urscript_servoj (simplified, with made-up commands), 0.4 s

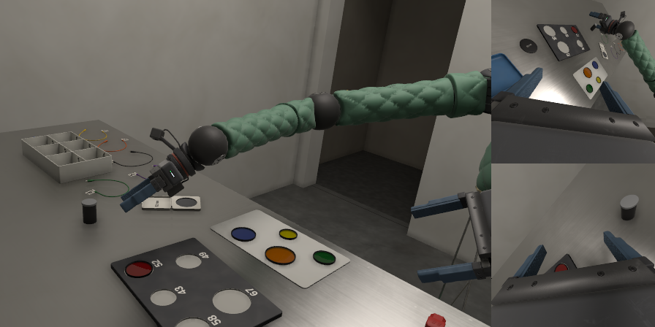R joints 78 9 -80 60 38 -43 -112, 1125 128 110, 79 29 -54, 13 -94 -33, 110. L joints -9 66 21 132 -105 54 31, 640 431 209, 74 -44 -50, -25 -88 41, 110. Torso joints 586. Camera 1005 981 539, -13 -92 -36, -99 11 9
right: servoj([1.3629, 0.1624, -1.3946, 1.0453, 0.6714, -0.7463, -1.9516])
right: rq_move(0)
left: servoj([-0.1554, 1.1574, 0.3666, 2.3072, -1.8240, 0.9357, 0.5453])
left: rq_move(0)
set_torso([0.586])

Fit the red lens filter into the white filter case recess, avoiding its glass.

right: servoj([1.4471, 0.0558, -1.5024, 0.9355, 0.9355, -0.8850, -2.1845])
left: servoj([-0.1545, 1.1581, 0.3662, 2.3080, -1.8243, 0.9359, 0.5465])
